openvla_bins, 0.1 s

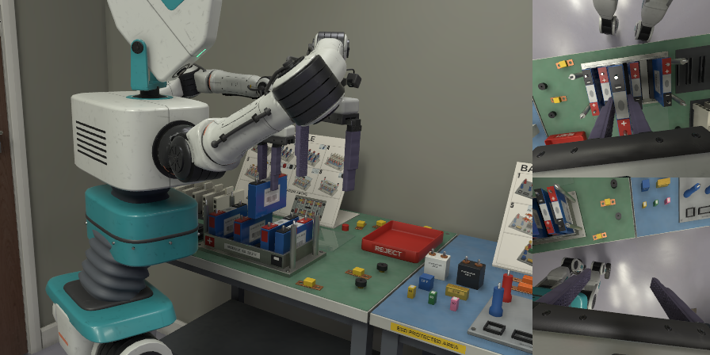R 119 0 1139, -3 97 24, 61 21 -76, 128. L 6 19 1498, -3 97 24, -82 -16 55, 27. Base. Camera 1399, 3 -97 -24

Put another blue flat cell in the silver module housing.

128 128 128 128 128 128 255 128 138 130 128 128 128 0 128 128 128
